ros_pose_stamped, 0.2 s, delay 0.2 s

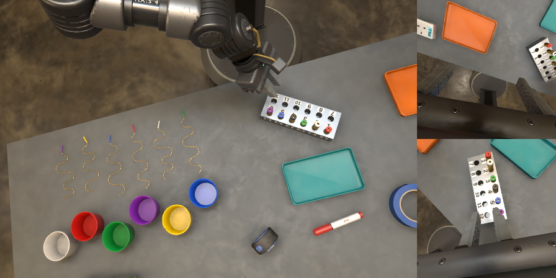R 546 -164 154, 34 37 -86, 74 -67 0, 23. L 617 181 290, 0 0 -100, 0 -100 0, 110. Camera 800 -336 865, -26 -4 -96, 35 93 -13
right_pose: {position: {x: 0.5458, y: -0.1641, z: 0.1541}, orientation: {x: -0.883, y: -0.392, z: -0.238, w: 0.105}}
right_gripper: {position: 0.0226}
left_pose: {position: {x: 0.6165, y: 0.1808, z: 0.2897}, orientation: {x: -1.000, y: 0.000, z: 0.000, w: 0.000}}
left_gripper: {position: 0.1100}

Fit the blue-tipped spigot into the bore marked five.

right_pose: {position: {x: 0.5156, y: -0.1695, z: 0.1655}, orientation: {x: -0.883, y: -0.392, z: -0.236, w: 0.106}}
left_pose: {position: {x: 0.6166, y: 0.1812, z: 0.2894}, orientation: {x: -1.000, y: 0.000, z: 0.000, w: 0.000}}
